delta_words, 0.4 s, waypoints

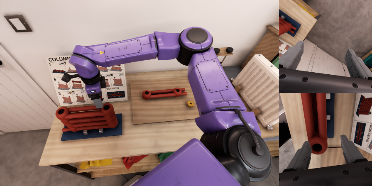R -180 465 336, -3 100 0, -25 -1 97, 67. L -540 235 74, 0 100 0, -84 0 -54, 94. Base. Head -33 52. Camera 695, 0 78 62, 100 0 0

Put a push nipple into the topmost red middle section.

R right 155 down 2 away 68 tipaway 3 ccw 15 tipright 8 L right 0 tipaway 0 B500500500 E501500
